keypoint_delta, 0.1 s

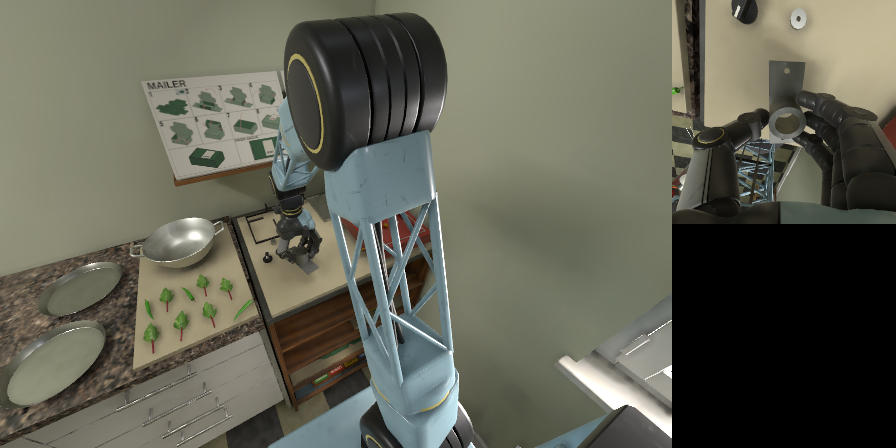R -122 611 604, 3 100 4, 73 -5 68, 43, tips 0 -31 176, 30 24 177, 0 35 179, -30 23 177. Camera 724, 0 63 78, 100 0 0

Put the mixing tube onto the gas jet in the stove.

R551468529516500506482501497t500509498i500500500m500485497r500501500
